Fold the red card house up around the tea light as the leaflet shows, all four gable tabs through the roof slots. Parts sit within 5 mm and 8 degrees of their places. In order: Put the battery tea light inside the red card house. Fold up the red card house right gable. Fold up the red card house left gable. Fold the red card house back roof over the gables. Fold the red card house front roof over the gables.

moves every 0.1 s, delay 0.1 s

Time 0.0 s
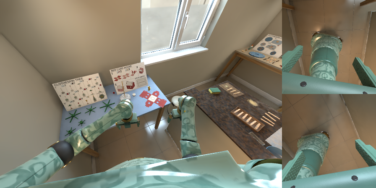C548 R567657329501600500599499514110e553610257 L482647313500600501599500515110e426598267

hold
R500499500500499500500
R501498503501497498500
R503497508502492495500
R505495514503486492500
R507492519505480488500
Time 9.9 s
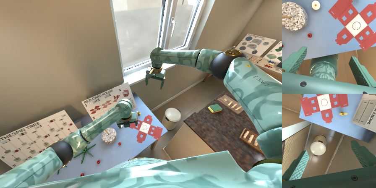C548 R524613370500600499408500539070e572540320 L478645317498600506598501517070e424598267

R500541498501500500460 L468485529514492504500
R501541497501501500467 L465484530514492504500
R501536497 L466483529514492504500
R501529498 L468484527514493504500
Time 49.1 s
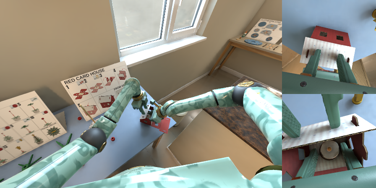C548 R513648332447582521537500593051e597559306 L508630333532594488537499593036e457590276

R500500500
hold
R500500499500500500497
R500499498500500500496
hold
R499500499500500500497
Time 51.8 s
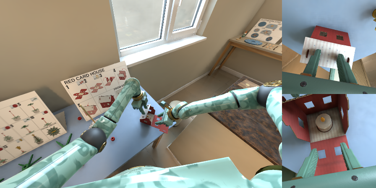C548 R532645324455587518537500593049e610550300 L508630333532594488537499593036e457590276

R526497490493500483500e499486504
R525498490493499483500e499491503
R525497490493499483500e497494503
R524496490493499482500e498497502
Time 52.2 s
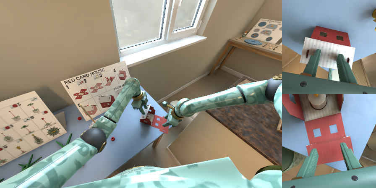C548 R543644320476597509536500593049e610545300 L508630333532594488537499593036e457590276

R524496490493500483500e497499502
R524496490493500483500e497499503
R519497493495500487500e496500503
R509498496497499493500e497501502
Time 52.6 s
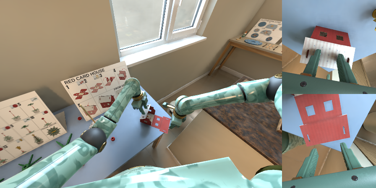C548 R553642317498600501536500593049e610545300 L508630333532594488537499593036e457590276

hold
R500500499500500499500
R500500500
hold
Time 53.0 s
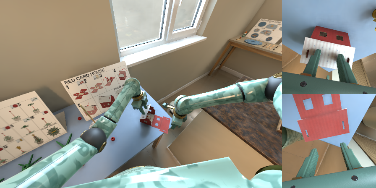C548 R553642316500600500536500593049e610545301 L508631333532594488537499593036e457590276

R499505500500500500487
R500514499
R500519499
R500517499
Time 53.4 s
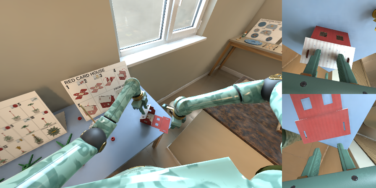C548 R553647316500600500536500593036e608548301 L508630333532594488537499593036e457590276

R500514499
R500510499
R500506500
R500503500
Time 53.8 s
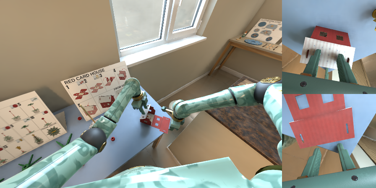C548 R553651316500600500536500593036e607551302 L508630333532594488537499593036e457590276

hold
hold
R496502501
R493502502
R492502503
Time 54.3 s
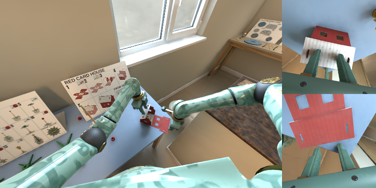C548 R553651317500600500536499593036e606551303 L508630333532594488537499593036e457590276

R494502502
hold
R497501501
R497498501
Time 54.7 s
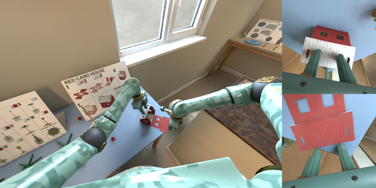C548 R551651317501600500537499593036e605551303 L508630333532594488537499593036e457590276

R496494501
R497490501
R497488501
R496488501
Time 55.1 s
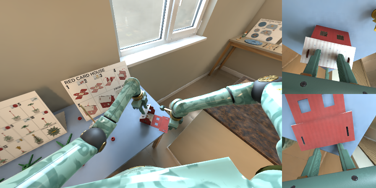C548 R551649317500600500536500593036e606549303 L508630333532594488537499593036e457590276

R496490501
R502499499
R508508497
R508514496
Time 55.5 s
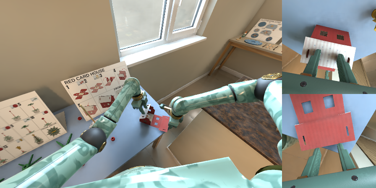C548 R551647317500600500536500593036e607549302 L508630333532594488537499593036e457590276

R504513498
R497508501
R493501502
R493494503
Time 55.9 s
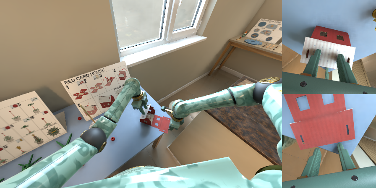C548 R552651317500600500536500593036e606551303 L508630333532594488537499593036e457590276

R495487502
R493476503501500502500
R489468504502500504500
R484466506503500508500e509482497
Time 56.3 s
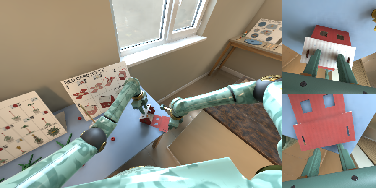C548 R550645318499600501536500593036e607547302 L508630333532594488537499593036e457590276

R480469508504500512500
R475475509505500514500
R472479511505500514500
R472485510505500513500
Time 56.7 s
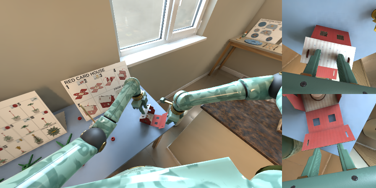C548 R541633321483598507536500593036e611543300 L508630333532594488537499593036e457590276

R473488510505500513500
R474491509505500513500
R476493509505500512500
R477497509505500512500
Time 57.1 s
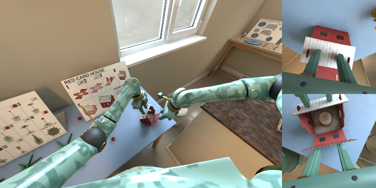C548 R530628325466593513536500593036e611545300 L508630333532594488537499593036e457590276

R478499508504500511500
R482501506503500508500
R486502505
R490504504
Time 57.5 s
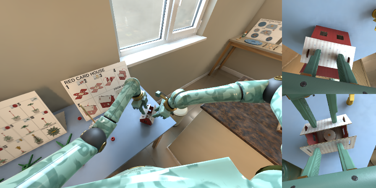C548 R521628328454587518536500593036e609549301 L508630333532594488537499593036e457590276

R492504503
R494504502
R495503502
R496503501
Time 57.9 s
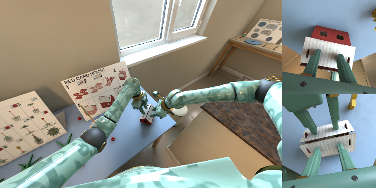C548 R518630330454587518536500593036e606550302 L508630333532594488537499593036e457590276

R497503501
hold
hold
R504488498 L495486502e495497504
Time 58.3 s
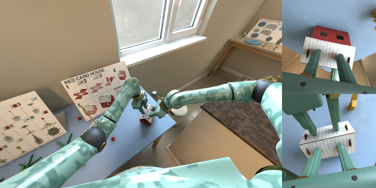C548 R518630330454587518536500593036e606551303 L507630333532594488537499593036e457590276

R510473496 L489471504e486492511
R514462494 L485461505e480488515
R514461493 L485460505e476485518
R513465495 L486465504e475483519
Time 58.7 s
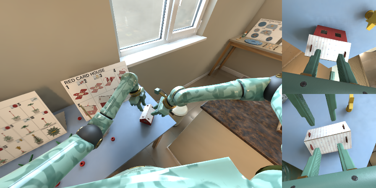C548 R522619328454587518536500593036e613543299 L503619335532594489537499593036e450586281

R510472496 L489472504e478483517
R505484498 L493483502e487488510
Le495495504
R500499500
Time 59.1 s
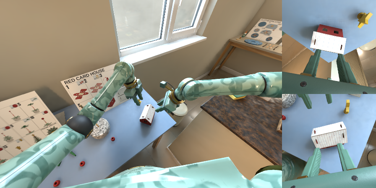C548 R525610327454587518536500593036e616539296 L500609336532594488537499593036e444581285

hold
hold
hold
hold
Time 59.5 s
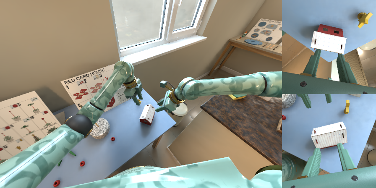C548 R525609327454587518536500593036e616539296 L500609336532594488537499593036e444581285

R500500499
hold
hold
hold
